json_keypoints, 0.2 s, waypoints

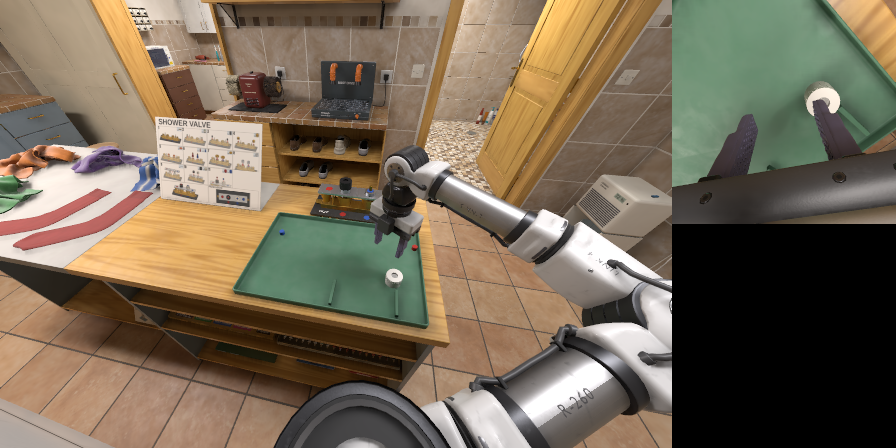R 664 -12 955, 1 -1 -100, -53 -85 0, 56. Base. Camera 251 21 1381, 72 19 -67, 25 -97 0
{"arm": {"points": [663.0, -10.9, 1074.9, 684.3, 20.4, 954.9, 644.6, -43.8, 954.9]}, "base": [0.0, 0.0, 0.000]}

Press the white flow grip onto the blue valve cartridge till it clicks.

{"arm": {"points": [633.0, -34.4, 1056.9, 652.8, -2.1, 936.9, 613.6, -66.7, 936.8]}, "base": [0.1, 0.0, 0.000]}
